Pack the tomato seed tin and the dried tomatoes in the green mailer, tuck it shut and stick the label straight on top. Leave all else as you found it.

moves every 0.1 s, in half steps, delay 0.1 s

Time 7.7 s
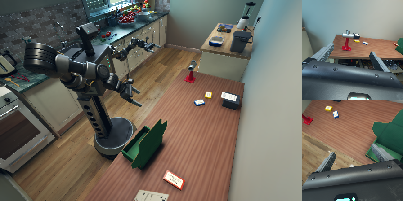C544 R478653417567573511514501401110e391563381 L511661617579507439438507422110e406690647

hold
B497500497
B489500488
B479500474
R492496499 L493496498 B469501461
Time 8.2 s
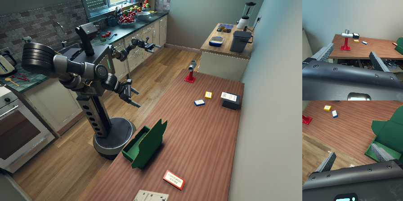C544 R472654414567574508511501401110e382563382 L512662613576507436436507424110e407690647

L492494496 B459502450
R490498497 B451503443
B444503435
L498498501 B440504430
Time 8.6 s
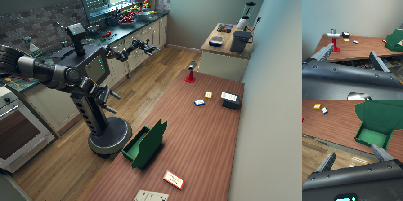C544 R433654402568573497494501400110e340564385 L507661590564507424423507436110e410690642

R497496502 B437504426
B436504425
B436504426
R501500502 B438504427
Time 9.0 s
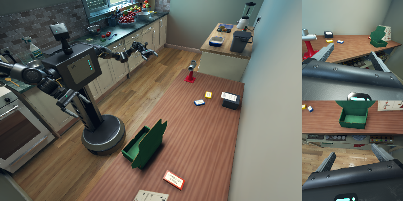C544 R381653397566573481471501404110e286564402 L495661564545507411411507455110e413690636

L501502502 B441504431
B448504439
B455503447
L506504501 B463502458
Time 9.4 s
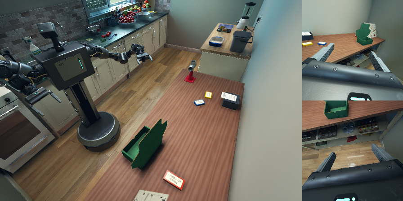C544 R336653402561573469453501412110e245564425 L481660544527507404404507473110e415690630

R507502500 B472502469
B483501481
R506502498 L504502499
R509502496 L504504499 B503501500
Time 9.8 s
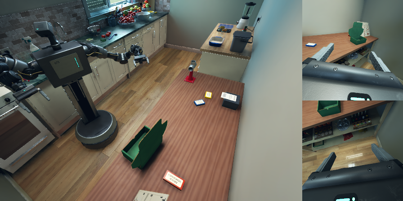C544 R321653407559573465448501415110e232564435 L475660539521507403402507479110e414690629

B512501500
R505502496 B520501499
B528501498
B535500498
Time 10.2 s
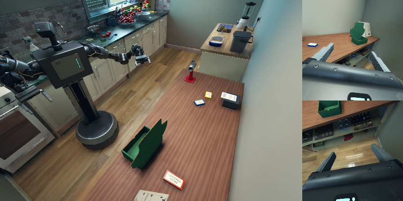C544 R329653401559573466449501414110e239563428 L481661536523507403403507478110e418690625

B542500499
B548500502
B554501504
B559500504
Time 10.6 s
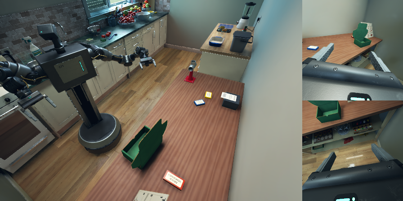C544 R345653387559573466450501414110e255563413 L495661523524507403403507477110e432690612

L502500499 B563500504
B566500505
B568501507
B570500506
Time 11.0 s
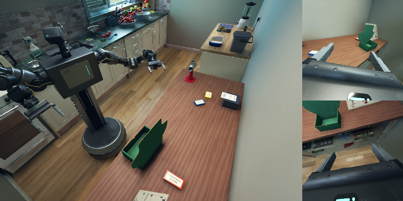C544 R368653367560573468451501413110e277563391 L516661506525507404403507475110e450690594

B570500505
B571500506
B569500508
B567500507
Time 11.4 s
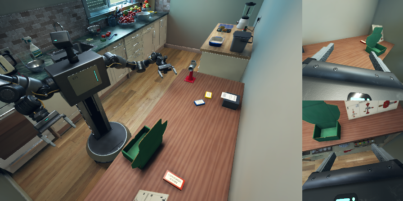C544 R393654346561573469453501412110e302563369 L538661487527507404404507473110e471690575

B564500507
B560500507
B554500506
B549500506
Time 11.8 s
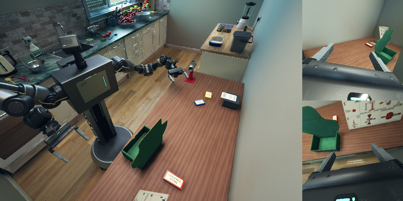C544 R415654329561573470455501411110e323563350 L558661473529507405404507472110e489690559

B543500505
B536500504
B529500503
B521500503
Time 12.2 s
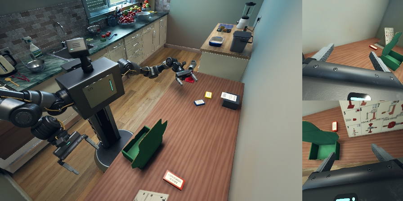C544 R428654319561573471456501410110e334563341 L569661465530507405405507471110e498690551

B513500502
hold
hold
hold
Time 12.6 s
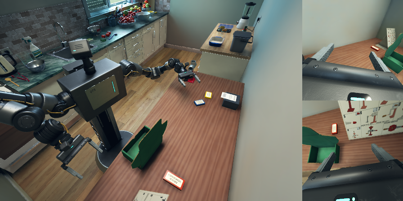C544 R432653316562573471456501410110e339563336 L572661462530507405405507470110e502690547

hold
hold
hold
hold
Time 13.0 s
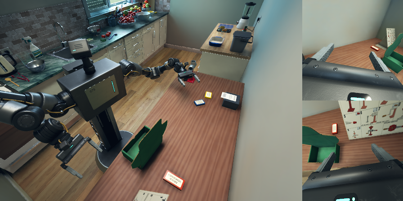C544 R432654316562573471456501410110e339563336 L572661463530507405405507470110e502690547

hold
hold
hold
hold
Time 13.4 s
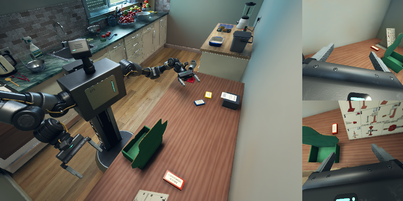C544 R432653317562573471456501410110e339563336 L572661463530507405405507470110e502690547

L505504504501498502500
L516512511504494505500
L534530522510486510500
L553546535515476516500
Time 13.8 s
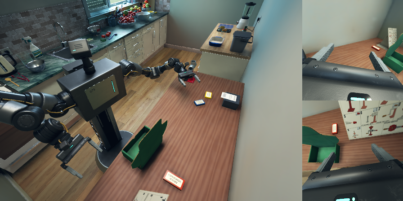C544 R432653317562573471456501410110e339563336 L575663465534511407406505466110e502689548

L576564548521468522500
L590578560523462525500
L596584566527458527500
L597586570527456530500
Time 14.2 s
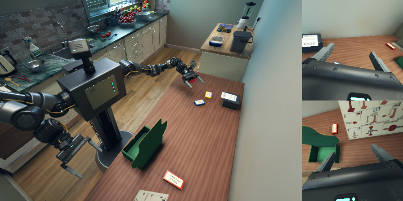C544 R432653317562573471456501410110e339563336 L589676474549528418415498448110e503685551

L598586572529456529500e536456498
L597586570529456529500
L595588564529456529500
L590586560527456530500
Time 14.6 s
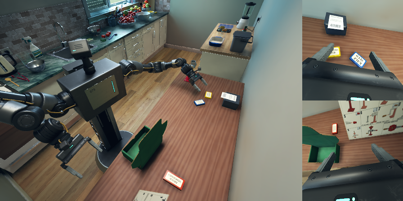C544 R432653317562573471456501410110e339563337 L610695489563556445437495423110e512673550

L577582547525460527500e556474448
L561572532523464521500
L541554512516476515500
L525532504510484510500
